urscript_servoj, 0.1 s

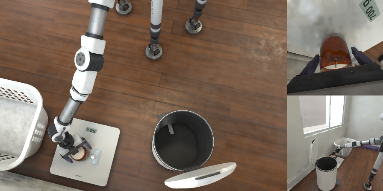R joints -50 69 122 31 105 53 85, 745 459 76, -3 44 -90, -100 -7 0, 102. Torso joints 137. Camera 496 689 1445, -12 -22 -97, -85 53 -1
servoj([-0.8714, 1.2028, 2.1342, 0.5348, 1.8320, 0.9309, 1.4853])
rq_move(19)
set_torso([0.137])

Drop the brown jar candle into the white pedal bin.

servoj([-0.8345, 1.1687, 2.1160, 0.4440, 1.8135, 0.9101, 1.5330])
